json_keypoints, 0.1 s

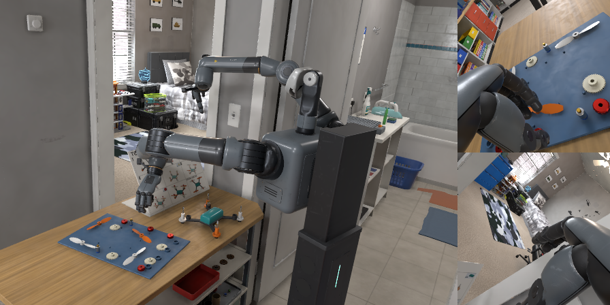R 685 -26 470, 24 -36 -90, 86 -36 37, 96, tips 17 -13 122, 29 106 123, 6 107 125, -18 107 121. L 538 334 97, 1 0 -100, 60 -80 1, 26, tips 17 -25 124, 25 -68 125, 6 -68 124, -13 -40 67. Base. Camera -689 1024 828, 70 -64 -32, -65 -75 8
{"right": {"points": [656.4, 16.5, 578.5, 635.4, -5.6, 448.7, 735.1, -46.8, 491.5], "thumb": [16.9, -12.7, 121.9], "index": [29.1, 106.0, 123.5], "middle": [5.6, 107.0, 124.6], "ring": [-18.0, 106.8, 121.1]}, "left": {"points": [536.2, 334.2, 217.4, 551.7, 315.9, 97.6, 524.0, 352.9, 97.3], "thumb": [16.8, -25.3, 123.9], "index": [25.4, -68.1, 124.7], "middle": [5.6, -68.2, 124.5], "ring": [-13.1, -40.0, 66.7]}, "base": [0.0, 0.0, 0.000]}

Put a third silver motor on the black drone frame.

{"right": {"points": [656.4, 16.2, 578.3, 635.4, -5.9, 448.6, 735.0, -47.1, 491.3], "thumb": [16.8, -12.7, 121.9], "index": [29.1, 105.9, 123.5]}, "left": {"points": [564.3, 362.6, 202.2, 581.4, 345.7, 82.3, 550.5, 380.2, 82.0], "thumb": [16.8, -25.4, 123.9], "index": [25.3, -68.1, 124.7], "middle": [5.6, -68.1, 124.9], "ring": [-13.3, -39.9, 65.9]}}
